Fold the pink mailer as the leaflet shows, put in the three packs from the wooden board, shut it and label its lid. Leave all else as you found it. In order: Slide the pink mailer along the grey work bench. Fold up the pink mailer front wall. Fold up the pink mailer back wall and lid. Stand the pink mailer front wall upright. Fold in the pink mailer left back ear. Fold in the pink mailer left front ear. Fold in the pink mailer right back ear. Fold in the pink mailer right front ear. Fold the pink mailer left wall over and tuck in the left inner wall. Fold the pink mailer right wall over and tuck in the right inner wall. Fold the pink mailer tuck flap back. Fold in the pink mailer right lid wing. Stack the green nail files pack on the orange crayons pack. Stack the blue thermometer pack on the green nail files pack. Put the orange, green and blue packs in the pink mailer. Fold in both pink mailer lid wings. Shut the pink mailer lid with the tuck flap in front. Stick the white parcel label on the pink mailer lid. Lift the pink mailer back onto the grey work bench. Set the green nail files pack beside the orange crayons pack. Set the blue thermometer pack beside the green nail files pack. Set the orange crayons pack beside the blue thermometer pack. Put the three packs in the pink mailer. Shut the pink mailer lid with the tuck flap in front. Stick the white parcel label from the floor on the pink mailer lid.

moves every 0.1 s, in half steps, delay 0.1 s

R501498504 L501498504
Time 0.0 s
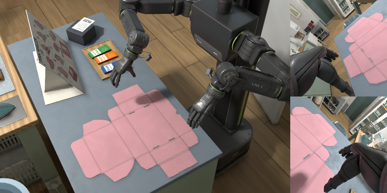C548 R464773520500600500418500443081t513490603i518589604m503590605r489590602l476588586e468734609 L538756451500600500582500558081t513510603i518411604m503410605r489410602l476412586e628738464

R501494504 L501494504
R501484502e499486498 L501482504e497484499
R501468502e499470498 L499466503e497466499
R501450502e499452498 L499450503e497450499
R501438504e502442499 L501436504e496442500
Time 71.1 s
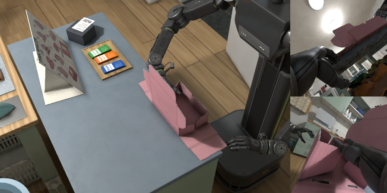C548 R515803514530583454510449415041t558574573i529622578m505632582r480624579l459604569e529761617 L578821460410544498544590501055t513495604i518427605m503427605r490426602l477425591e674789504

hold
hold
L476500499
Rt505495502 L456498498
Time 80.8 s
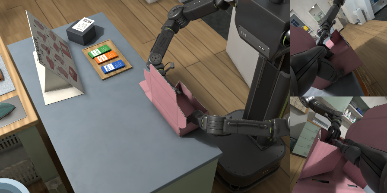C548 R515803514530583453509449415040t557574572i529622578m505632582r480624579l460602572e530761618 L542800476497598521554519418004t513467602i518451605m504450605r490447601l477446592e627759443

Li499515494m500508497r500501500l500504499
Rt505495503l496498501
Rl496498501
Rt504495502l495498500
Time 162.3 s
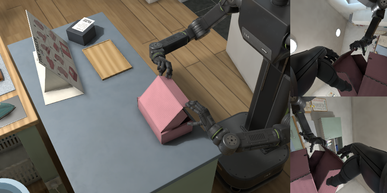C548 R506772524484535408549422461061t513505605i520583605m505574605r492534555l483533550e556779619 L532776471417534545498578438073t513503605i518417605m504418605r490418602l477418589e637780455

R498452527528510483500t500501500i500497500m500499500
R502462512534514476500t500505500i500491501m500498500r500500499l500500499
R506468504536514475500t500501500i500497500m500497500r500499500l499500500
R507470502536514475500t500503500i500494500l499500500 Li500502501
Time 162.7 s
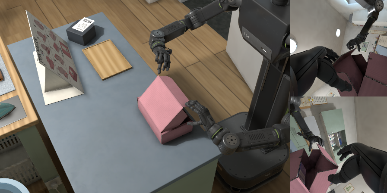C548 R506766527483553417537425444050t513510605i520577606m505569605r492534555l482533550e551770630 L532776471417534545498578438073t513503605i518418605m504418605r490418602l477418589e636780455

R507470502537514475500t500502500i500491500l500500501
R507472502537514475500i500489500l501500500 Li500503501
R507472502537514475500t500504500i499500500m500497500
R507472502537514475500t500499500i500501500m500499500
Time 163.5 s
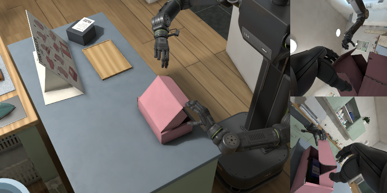C548 R507758528493587451505451413037t513516604i520566605m505564605r492534555l482533550e537745636 L532776471417534545498579438072t513503605i518418605m504418605r490418602l477418589e636780455

R512478482531528479500r500500501 Li500503500
R519484471523536487500
R522488462516542492500
R523490455511546496500l500500499 Li500503501
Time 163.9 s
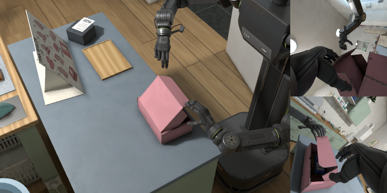C548 R510756525494594466484466407040t513513604i520566605m505565605r492534556l482533551e532742631 L532776471417534545498578438072t513503605i518418605m504418605r490418602l477418589e636780455

R524492452507546497500
R524494452504546500500
R523496455497544503500e482522438 Li500504501
R522498462483534511500
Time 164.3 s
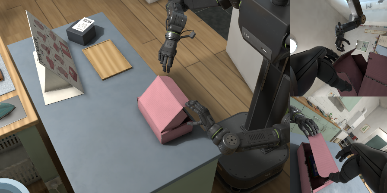C548 R513755517487595472459469414040t513513604i520566605m505565605r492534556l482533550e528745620 L532776471417534545498579438072t513503605i518418605m504418605r490418602l477418589e636780455

R519500471471524520500
R518504480464514525500
R518504485461510526500
R516506485461508526500
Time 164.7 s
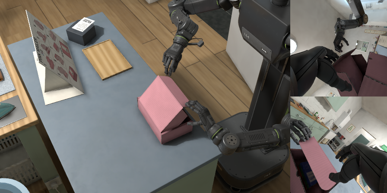C548 R515755512472586458455449427040t513513604i520566605m505566605r492534556l482533550e531753619 L532776471417534545498578438072t513503605i518419606m504418605r490418602l477418589e637780455

R516508485461508528500
R516510485461506528500
R515512483460506529500
R513510484460508529500
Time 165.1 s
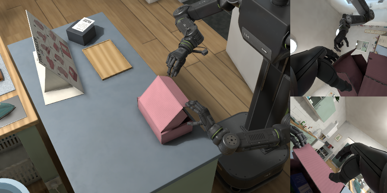C548 R517756509459572443461430440040t513513604i520566605m505566605r492534556l482533550e537762620 L532776471417534545498578438072t513503605i518419606m504418605r490418602l477418589e636780455

R512512482460508529500 Li500503500
R512512482460508529500
R515512483460508529500e611590465
R515512483460508529500e632590449
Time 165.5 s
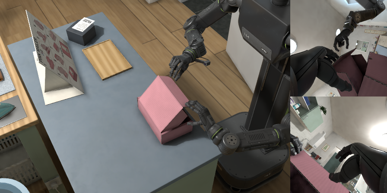C548 R519756505445545430473411464040t513513604i520566605m505566605r492534556l482533550e555781616 L532776471417534545498578438072t513503605i518419605m504418605r490418602l477418589e636780455

R513514484464508525500e644582435
Re613558448
R505512496492502507500
hold
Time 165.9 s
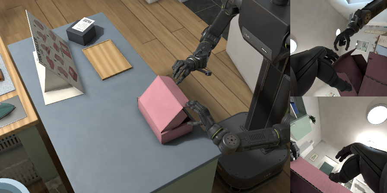C548 R520757502439528426482404478040t513513604i520566605m505566605r492534556l482533550e574791607 L532776471417534545498579438072t513503605i518419605m504418605r490418602l477418589e636780455

hold
hold
R494502496510500492500t500499500i500501500m500501500 Lt500499500m500501500r500501500l500501500
R487508490519500484500t500497500i500503500m500503500 Lt500494500i500502500m500507500r500507500l500505502
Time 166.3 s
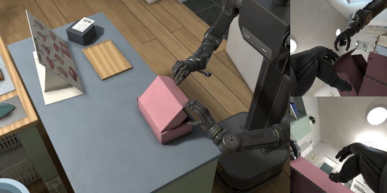C548 R520758502439529426481404478040t513513604i520566605m505566605r492534556l482533550e573791608 L532776471417534545498579438072t513503605i518419605m504418605r490418602l477419589e636780455

R480514488530500478500 Lt500488500i500501500m500512500r500512500l500509503
R480516488531498475500 L502496499t500489500m499500500r500512500l500510502
R487512494523498482500 L511478483t500489500m500498500r500499500l500513501
R495506498513498490500 L517458467500500496500t500490500r500496500l500512500
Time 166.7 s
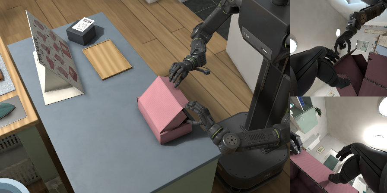C548 R517761500444547432470412463044t513511604i520569605m505568605r492534556l482533550e557783610 L532775470417534545499578438057t513491605i518420605m503421605r489428602l477431592e637780455

L514448460503496486500t500490500l500511500
L505452464505492474500t500491500l500511500
Rt499496501 L495462472508490465500t500490500l500510500
L489470476509488458500t500490500l500505500e506452450
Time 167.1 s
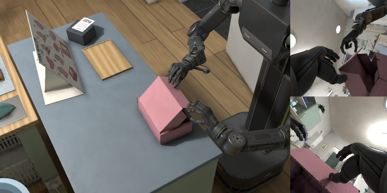C548 R517761500445550433469413461043t513513604i520569605m505568605r492534556l482533550e555782611 L533768464420541543508579439048t513480605i518420605m504420605r489424602l477444592e639776450

Rt499495501 L486478480510488455500t500500499i500504500m500502500r500501500l499485501e504448449
L485480482509488456500t500496498i500508501m500505500l500479500
Rt499495500 L485480482509488456500t500498500i500505500r500505500l500505499
L485480482509488456500t500500501i500508500m500509500r500510500l501506498
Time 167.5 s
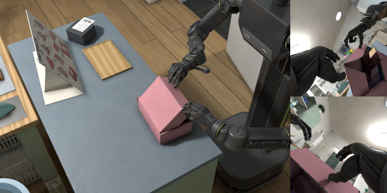C548 R517761500446550433469413461045t513511605i520569605m505568605r492534556l482533550e555782611 L531764460432561541535576446036t513474604i518426606m504424605r489425602l476433593e639765440

Rt499495499 L485480482509488456500t500500501i500511500m500512500r500512500
L484480481509488458500t500498500i500512500m500512500r500512500l500502499
L484480481511486457500t500497500i500512500m500512500r500512500l500505500
Rt499495500 L482480481510486455500i500513500m500512500r500512500
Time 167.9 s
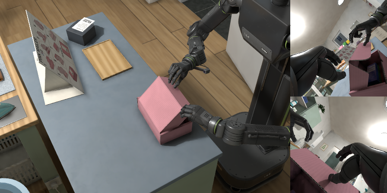C548 R517761500445550433469413461046t513510604i520569605m505568605r492534556l482533550e555782611 L528762457447574541558567453022t513473605i518439605m504438605r489440602l477443592e636756434

L475482486509486456500i500511500m500512500r500505500l500505500
L467488493509486456500t500495498i500502499m500501499r500503500l500501500
L447498508509486456500t501488496i500504498m500501499r500503500l500502500e430456497
L428506519509486456500t500501500i500501500m500501500
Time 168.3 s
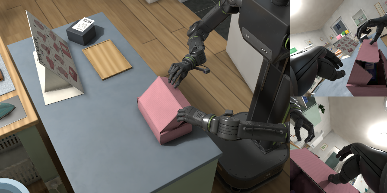C548 R517761500445550433469413461047t513509604i520569605m505568605r492534556l482533550e555782611 L524760455462583542575554461010t513469604i518447605m504446605r489447602l477447592e631750432

Rt499497500 L412514532507484457500t500498500i500505500m500503500
L402520540507484457500t500494497i500506498m500504499r500501500
L396526547507482458500t501487494i500509497m500505498
L393532555507484463500t499506502i500498501m500501501
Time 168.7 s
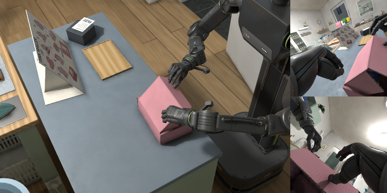C548 R517761500445550433468413461047t513509604i520569605m505568605r492534556l482533550e555782611 L508764461483588544591531472000t513462601i518454604m504450604r489450602l477448592e609743437

Rt499498500 L398546563504486473500t500506502m500498501
L403558572504488481500t500504502i500498501m500498501
L412568577502490489500t500505501i500499500m500501500
L420574576502490493500
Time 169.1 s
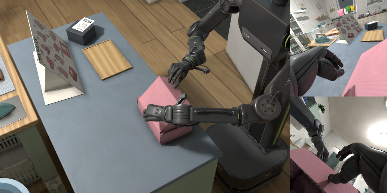C548 R516761500445550433468413461047t513509604i520569605m505568605r492534556l482533550e555782611 L491773471493588546596519479005t513467603i518451605m504449605r489450602l477448592e590741451

Rt498498500 L443576563
L470576544
L492568524
L505556513
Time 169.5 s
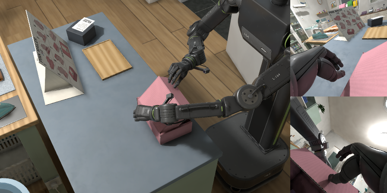C548 R516761500445550433468413461046t513510604i520569605m505568605r492534556l482533550e555782611 L484784479493588547597517482008t512471604i518450605m504450605r489450602l477448592e583743461

L507534508
hold
hold
Rt499498500 Lt500501501
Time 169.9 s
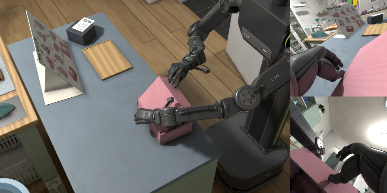C548 R516761500445550433468413461046t512510604i520569605m505568605r492534556l482533550e555782611 L484790480493588546597517482007t512470604i518450605m504450605r489450602l477448592e582746464

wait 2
R503514501502504499500
R503528501502508499500 Lt501502500
R497540499503508497500
R492542495503506497500e513512490
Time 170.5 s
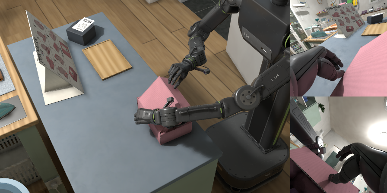C548 R517764500444551435467414461045t513510604i520569605m505568605r492534556l482533550e558784610 L484790481493588546597517482007t512470604i518450605m504450605r489450602l477448592e582746464

R486542492505504496500 Lt501503501
R483538489505502496500
R486526492 Lt502504501
R492514495502500499500 Lt502504501
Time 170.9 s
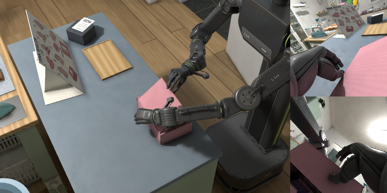C548 R514771499444554437464416460047t513509604i520569605m505568605r492534556l482533550e559784609 L484790481493588546597517482006t512470604i518450605m504450605r489450602l477448592e582746464

hold
R497500499t498500501 Lt502504501
Rt498501501
Lt502505501
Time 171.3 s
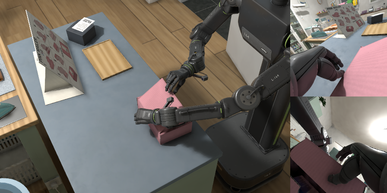C548 R514772499445555438463416459048t513507605i520569605m505568605r492534556l482533550e559784609 L484790481493588546597517482007t512470604i518450605m504450605r489450602l477448592e582746464

Rt498502500
Rt498502499
Rt498502499
R502504499502500499500t497502499
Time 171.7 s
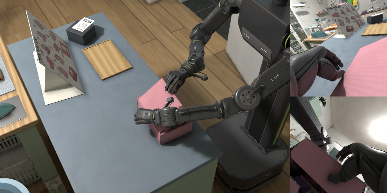C548 R514772499444555438463416459047t513509605i520569605m505568605r492534556l482533550e559784609 L484790481493588546597517482007t512470604i518450605m504450605r489450602l477448592e582746464

R503514501509498495500 Lt503505501
R504524500513498489500
R504528500518498485500
R504530499522500481500t499500500 Lt502505501
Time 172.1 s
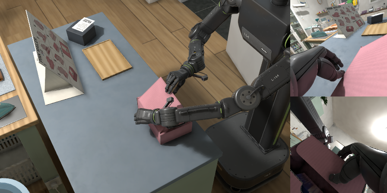C548 R514774499447559439461419456046t512511604i520570605m505568605r492534556l482533550e557783609 L484790480493588546597517482008t513471604i518450605m504450605r489450602l477448592e582746464

R503530497526500479500i500498500 Lt502505502
R504530499529500476500
R504526500532500472500i500497500
R508516503533498470500r499500502 L503500501t505507501
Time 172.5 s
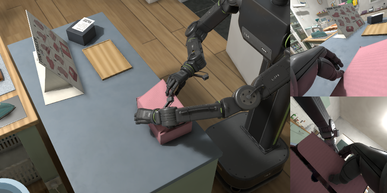C548 R515780500455574450450433445048t512508604i520570605m505569605r492534554l482533550e550779608 L484790480493588546597517482007t511470605i518450605m504450605r489450602l477448592e582746464

R514508508537498468500t500503500 Lt505507501
R520502512537498468500e451462474
R524502512537498468500t501500500i500497500e456464470
R523508510532498472500t501499500
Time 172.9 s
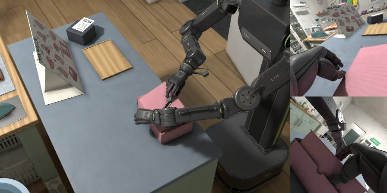C548 R517782501468588464441452435046t511511604i520570605m505569605r491534556l482533550e544775605 L484790480493588546597517482011t515474605i518450605m504450605r489450602l477448592e582746464

R523518510524500480500 L504498500t498498499
R521530509515500488500 Lt497495499
R517540506
R513536506
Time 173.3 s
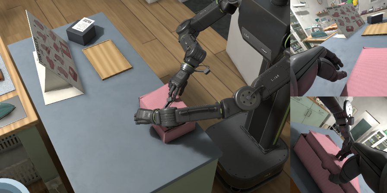C548 R521785503480596478437471428047t512510604i520569605m505570605r491534556l482533550e541772602 L484790480493588546597517482011t514474605i518450605m504450605r489450602l477448592e583747464

Ri499497499
Rm501498500
Ri499499500
Ri500501500
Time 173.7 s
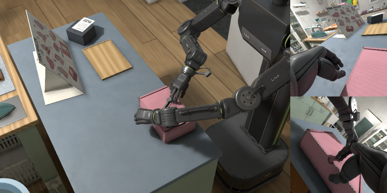C548 R522789504481596479436472428045t512510604i519566605m505570605r491534556l482533550e543773603 L484790480493588546597517482008t513471605i518450605m504450605r489450602l477448592e583747464

Ri501502500
R503494501t500503500i501498500m500497500 L504494500
R499458509t500509500i500492500m500491500 L503478501
R492420523t500512500i500490500m500488500 L502458499e501478485
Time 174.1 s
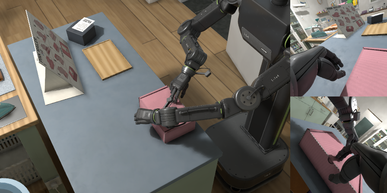C548 R522788504482596479436472428039t512513604i520564605m506566605r491534556l482533550e542773603 L484789480493588546597517482008t513471605i518450605m504450605r489450602l477448592e583746463

R475418557497498503500t501503500i500499500m500499500r500500499 L502442499
R460444591493496505500t501508499i500497500m499497499r500500498l500500499 L504436499
R449474617492496507500t500502500m500496500r501500500l500500501e502446639 L512442491497502499500
R445488629492496507500t500502500i500499500m500497500l500500501 L520452486495502498500
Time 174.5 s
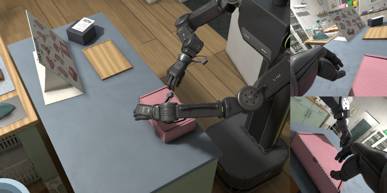C548 R516777517480595476438469428024t513522604i520558605m505559605r491533555l482533549e540766616 L484780480493589546597517482008t513471605i518450605m504450605r489450602l477448592e584742459

R442494632492496507500t500508498i499496499m500495499r500501499l501500499 L527460476490504497500
R443496629491496505500t500501500i500501500m500499500r499500500l501500500 L533466470489506498500
R443498629491496505500t500506499i500497500m500497499r500500499l500500499 L537474464488508496500
R443496629492496507500t500496501i501501501m500501501r500500501l500500501 L540480461488508496500
